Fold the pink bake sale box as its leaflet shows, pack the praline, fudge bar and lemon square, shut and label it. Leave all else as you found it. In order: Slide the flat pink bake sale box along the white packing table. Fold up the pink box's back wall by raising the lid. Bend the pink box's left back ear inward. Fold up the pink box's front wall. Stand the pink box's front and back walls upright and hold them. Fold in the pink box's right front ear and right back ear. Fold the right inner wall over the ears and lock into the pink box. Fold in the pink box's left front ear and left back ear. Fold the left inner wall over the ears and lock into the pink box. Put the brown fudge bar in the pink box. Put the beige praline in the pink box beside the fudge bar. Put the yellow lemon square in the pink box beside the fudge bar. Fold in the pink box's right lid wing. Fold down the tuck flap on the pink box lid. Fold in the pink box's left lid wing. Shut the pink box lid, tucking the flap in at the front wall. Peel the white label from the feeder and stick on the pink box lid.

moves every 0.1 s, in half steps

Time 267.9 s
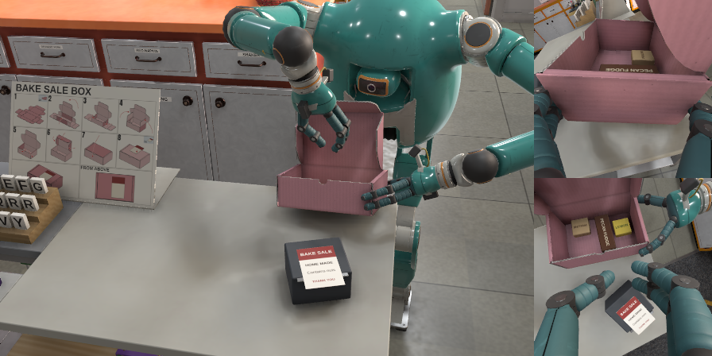C534 R523649497530594515584481448020t500481646i512518647m488518646e479606558 L551693509413543524540533585126t500582641i512420642m488422643e671651519

L499494502494502501500
L499494502
L499496502497500500500
hold
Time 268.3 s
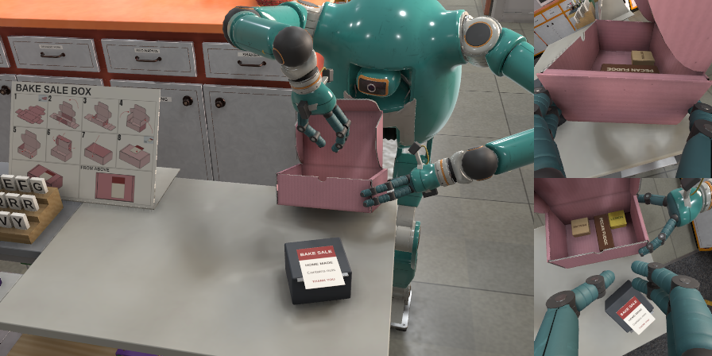C534 R523649497530594515584481448020t500481646i512518647m488518646e479606558 L551692509413544523541537584126t500582641i512420642m488422643e671651519

hold
R503496507498500499500t500496500i500504500m500504500 L501502498503498500500
R505492514497500500500t500487500i500512500m500512500 L502506497506498499500
R506484522494498501500t500480500i500520500m500520500 L502512497510496500500
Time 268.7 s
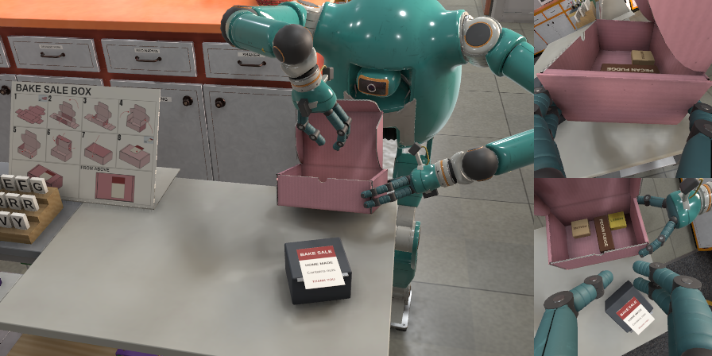C534 R524648498530594514584481449028t500477646i512522647m488522646e477606559 L551692509413543523540535585126t500582641i512420642m488422643e671651519

R510476527493496500500t500480500i500520500m500520500 L504516495516496499500
R513472534493496500500 L505520496518496498500
R513470537493496500500 L506522495518494498500
R513472537492496501500e479474526 L507522497518494498500
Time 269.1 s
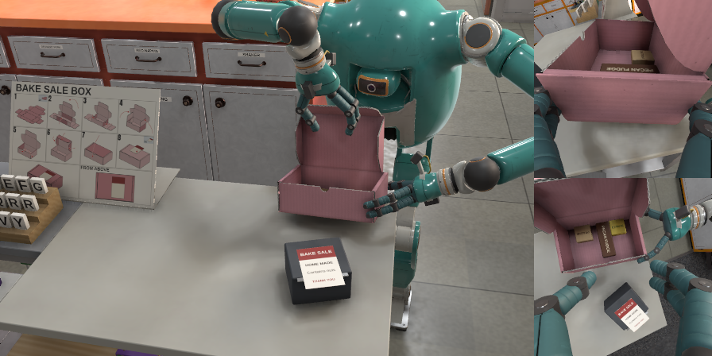C534 R526642505530595509585478452066t500458646i512541647m488541647e471603564 L552696508412541525537524590126t500582641i512420642m488422643e671655520

R515474541492494501500 L507522497518494498500
R521480547491494506500 L506520499517496500500
R526486556490492510500 L506518499517496500500
R533500571489490519500 L506520499514496501500
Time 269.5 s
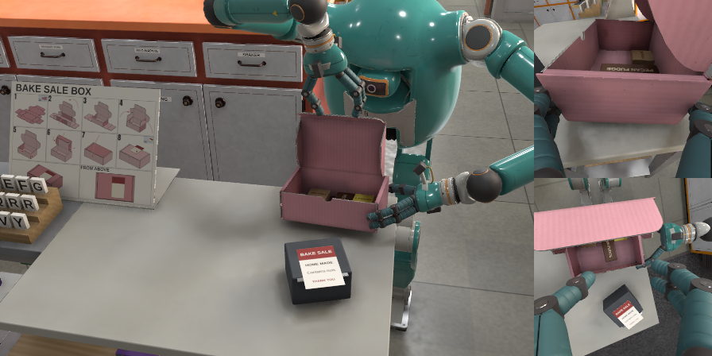C534 R529638513526596504587478457067t500457646i512542647m488542646e467597570 L553700508412538527534512593126t500581641i512420642m488422643e671659522

R541510584486490527500e499464522 L504518501514496501500e498510503
R545518589485488528500e510458517 L504516501513496499500
R544524586486488529500 L504512501510496500500
R536540570490490525500 L503510500507498500500
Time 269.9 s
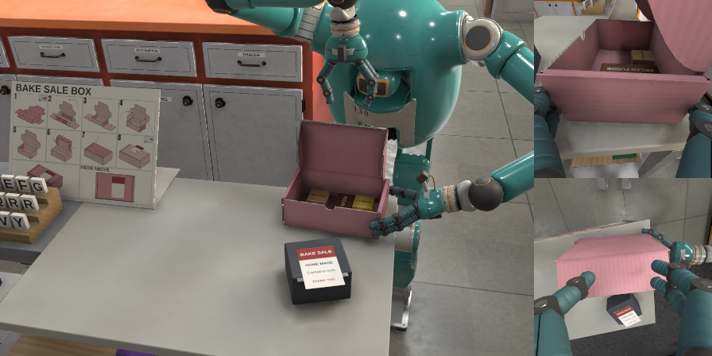C534 R539642533505600493594493467068t500457646i512542647m488542646e469590573 L555704508411535528531502595126t500581641i512420642m488422643e671661523

R525554550493494517500 L501504498
R513572529 L500502500
R506576512
R502562504e501524486
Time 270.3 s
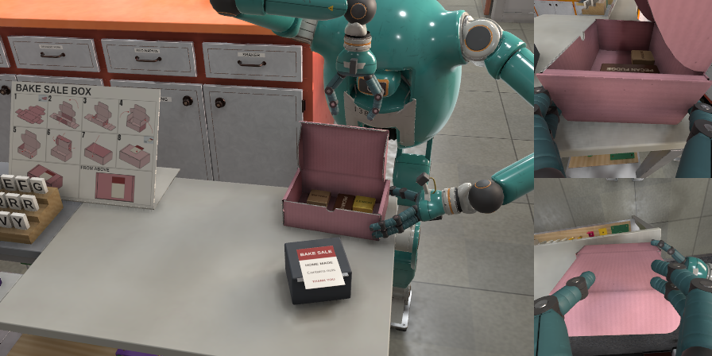C534 R542656541497599490595499470068t500457646i512542647m488542646e471592569 L555705508411534529531501595126t500581641i512420642m488422643e671662523

R500542503500500500500 Lt500487506m500518506
R502520501 L500500500500500500500
hold
hold
hold
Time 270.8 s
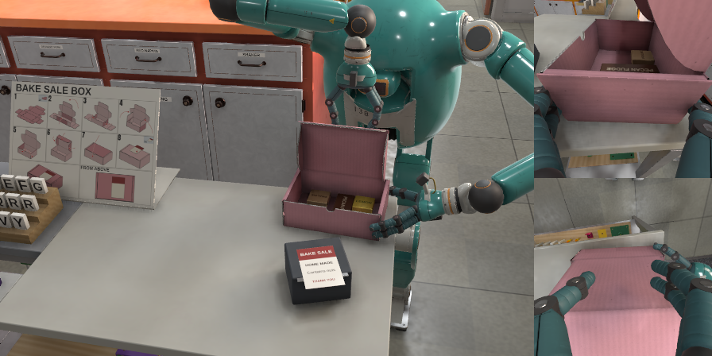C534 R542661541497599490595499470068t500457646i512542647m488542646e472594568 L555705508411534529531500595126t500582641i512420642m488422643e671662523

R496498492502500501500
R492498480502500504500
R487496463503498510500
R483494451504496518500
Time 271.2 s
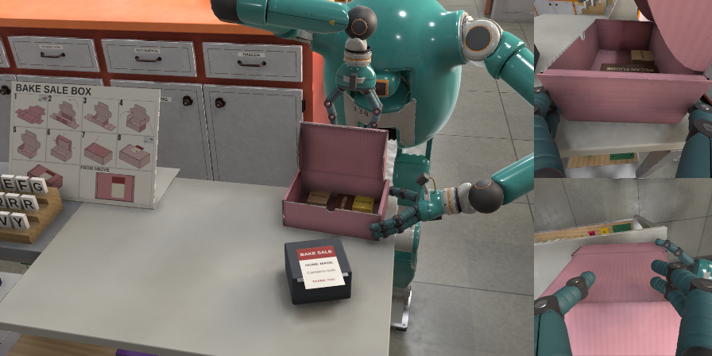C534 R541661537494599491595503470068t500457646i512542647m488542646e473594567 L555705508411534529531500595126t500582641i512420642m488422643e671662523

R483492446505490528500
R485492445503482534500
R489494450501472530500e551488477
R487498456500464527500e541490485
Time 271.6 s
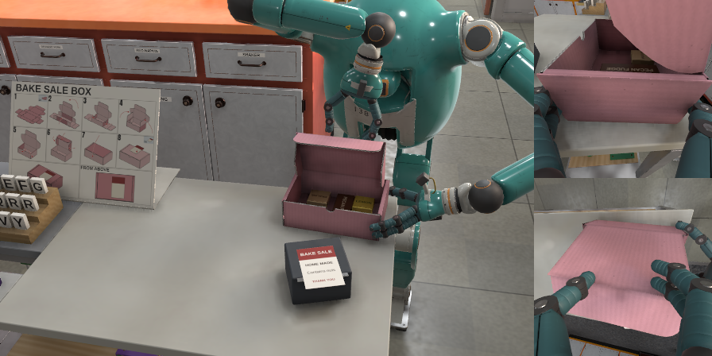C534 R537660525474596491596524483068t500457646i512542647m488542646e483593561 L555705508411534529531500595126t500582641i512420642m488422643e671662523

R490500463501456523500
R492502467500452517500
R491500471499452514500
R490502476497452510500
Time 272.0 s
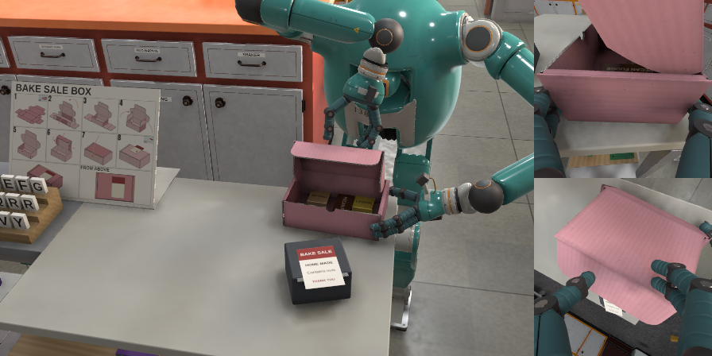C534 R535659518465592481591538515068t500457646i512542647m488543646e487593559 L555705508411534529531500595126t500582641i512420642m488422643e671662523

R490502483494450508500
R489502487492450504500e470496518
R491502489490452503500
R491502489490456503500
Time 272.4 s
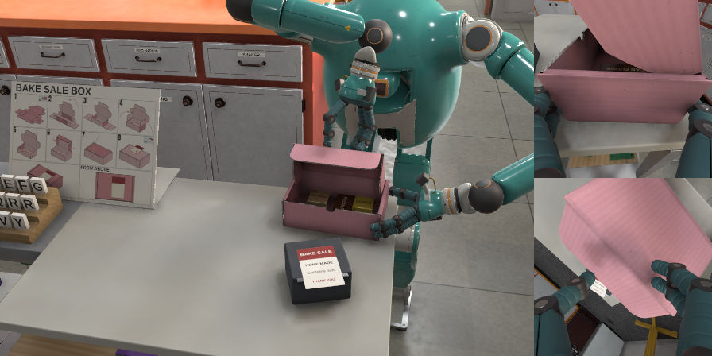C534 R533660514472589464578543545068t500457646i512542647m488543646e480593563 L555705508411534529531500595126t500582641i512420642m488422643e671662523

R493504493493466503500m500499501
R495502494496478502500
R497502498499488502500m500498500
R498500499500496500500
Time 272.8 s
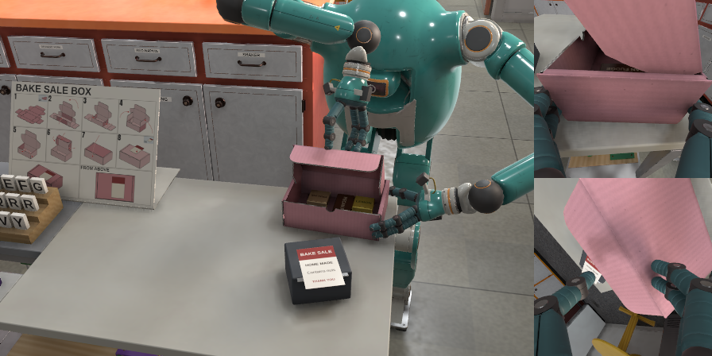C534 R532660513478587456568546557068t500457646i512542647m488543647e476594565 L555705508411534529531500595126t500582641i512420642m488422643e671662523

R500500500
hold
hold
R498504499505498494500
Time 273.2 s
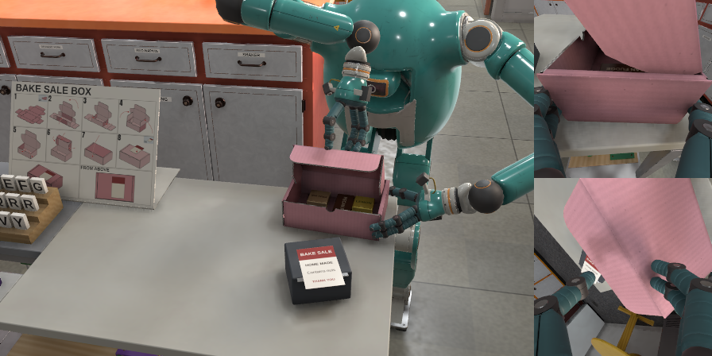C534 R532660513479587456568545558067t500457646i512542647m488541647e475594565 L555705508411534529531500595126t500582641i512420642m488422643e671662523

R497508498511496488500
R494514495520492480500
R492518494527488473500
R492524494533488467500
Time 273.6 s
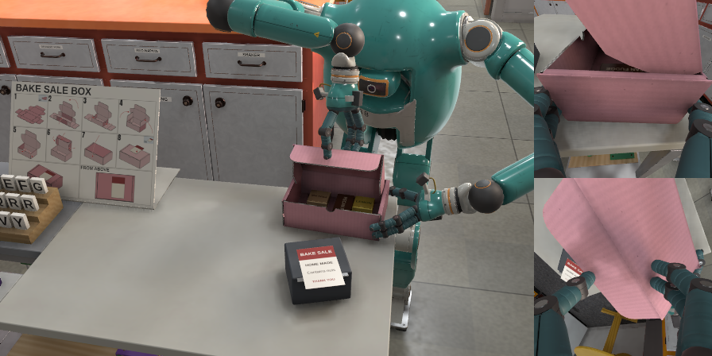C534 R531663512496596471569523568067t500457646i512542647m488541647e469599567 L555705508411534529531500595126t500582641i512420642m488422643e671662523

R494528495535492466500
R498532499531500468500m500501500e479540502
R503534502528510471500
R505534504526522474500
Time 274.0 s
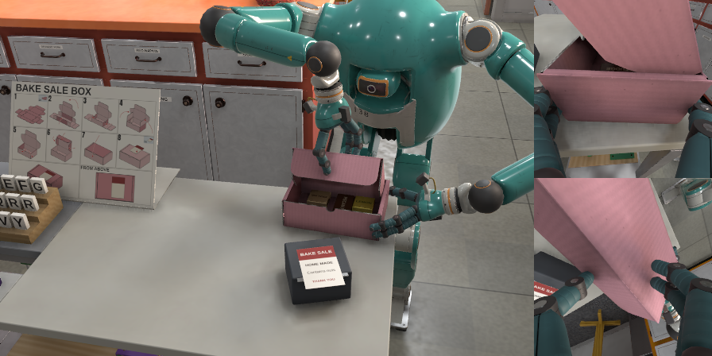C534 R531670512518598493573491568069t500455646i512542647m488542647e465608567 L555705508411534529531500595126t500582641i512420642m488422643e671662523

R509536501524532478500
R510538500520536480500t500502500
R508536499517536483500t500503500
R505536494512530487500t500504500
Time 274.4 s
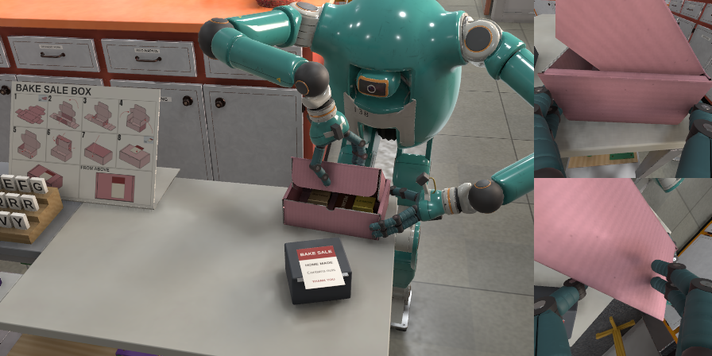C534 R533677512531595500585472545071t500454646i512542647m488542647e463615567 L555705508411534529532500595126t500583640i512421642m488423644e671662523

R503536492510522490500t500505500
R501534488506514495500t500503500i500499500m500499500e504512495 Li500503502m500516505
R499530487503508500500t500506500i500497500m500496500e509506491
R499522487t500507500i500495500m500493500e509506491
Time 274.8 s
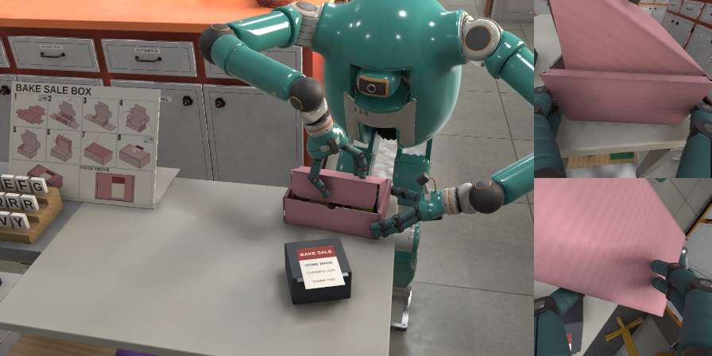C534 R533682509535594500587468537072t500453646i512541647m488544646e463619566 L555705508411534530532501595126t500584640i512421643m488424644e671662523

R499518492499504504500e504512495 Lt500484507m500514505
R501510496499502504500e506502495
Rm500494500
hold
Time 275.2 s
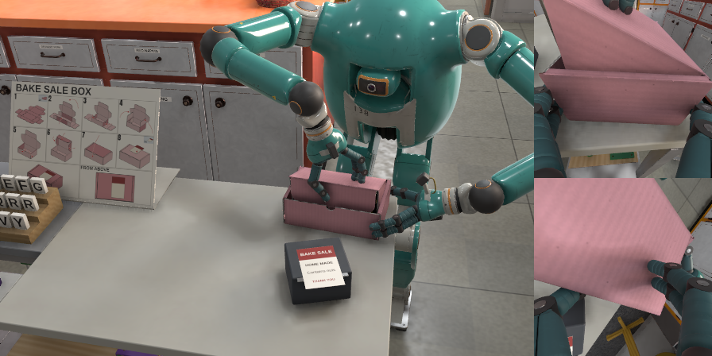C534 R532684508534594500588468536069t500454646i512537647m488543646e464620565 L555705508411534530532501595126t500584640i512420643m488423644e670662523

hold
R500502497498498506500 Lt500483507
R499502492496496509500t500505500i500502500m500496501
R496502485494492515500t500502500i500505500m500499501
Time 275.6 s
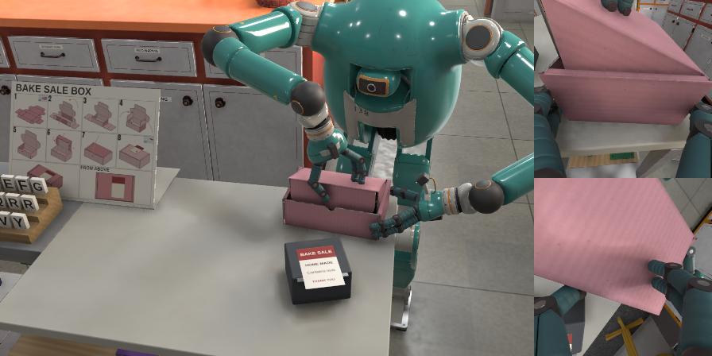C534 R532684507532595499587471539069t500454646i512538647m488543646e464620565 L555705508411534529532501595126t500583640i512420642m488422644e670662523

R494504478492488519500t500501500i500507500m500501501
R492506477491490516500t500500499
R492510477493494513500t500499500 Lm500517506
R492518480497500508500
